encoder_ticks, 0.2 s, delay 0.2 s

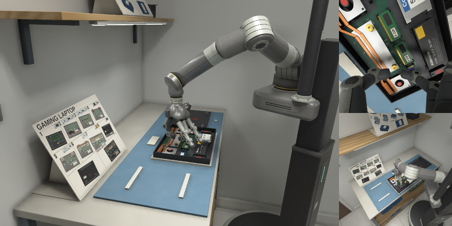R joints -93 64 -57 104 49 69 167, 385 418 67, -6 0 -100, -100 3 6, 23, tips 0 -24 158, 30 125 157, 0 22 160, -30 122 159. Torso joints 873. Base. Camera -390 1315 593, 64 -70 -32, -73 -68 2
993,2779,1396,3226,2608,2830,3947,23,0,-24,158,30,125,157,0,22,160,-30,122,159,873,0,0,2048

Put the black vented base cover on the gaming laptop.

992,2777,1395,3226,2605,2832,3948,24,0,-24,158,30,125,156,0,22,160,-30,126,156,873,0,0,2048
